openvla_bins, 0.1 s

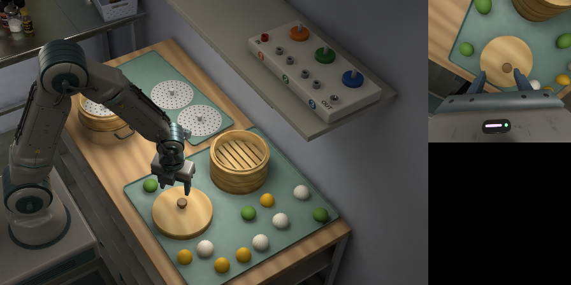R -110 126 1673, 1 60 80, 95 25 -19, 62. Base. Camera 1442, 2 -68 -74

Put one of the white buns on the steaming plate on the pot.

138 143 121 125 126 127 145 128 128 128
